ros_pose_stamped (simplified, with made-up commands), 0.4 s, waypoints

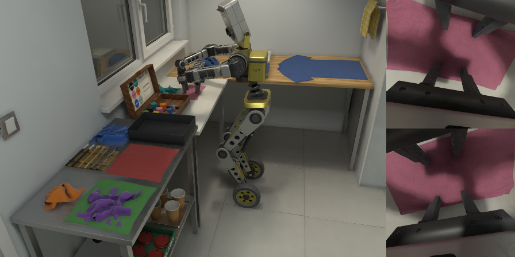R 473 -107 15, -16 0 -99, 1 100 0, 49. L 383 -106 15, 16 0 -99, 0 -100 0, 49. Base. Camera -242 2148 959, 25 -84 -48, -96 -26 -5
right_pose: {position: {x: 0.4730, y: -0.1072, z: 0.0148}, orientation: {x: -0.004, y: -0.997, z: 0.000, w: 0.079}}
right_gripper: {position: 0.0490}
left_pose: {position: {x: 0.3831, y: -0.1063, z: 0.0150}, orientation: {x: -0.997, y: -0.002, z: -0.078, w: 0.001}}
left_gripper: {position: 0.0490}
base: {forward: 0.0000, left: 0.0000, turn_left: 0.000}

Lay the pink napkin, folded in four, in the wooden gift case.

right_pose: {position: {x: 0.4719, y: -0.1071, z: 0.0102}, orientation: {x: -0.002, y: -0.997, z: 0.000, w: 0.080}}
left_pose: {position: {x: 0.3832, y: -0.1066, z: 0.0098}, orientation: {x: -0.997, y: -0.003, z: -0.078, w: 0.002}}
base: {forward: -0.0002, left: 0.0000, turn_left: 0.000}
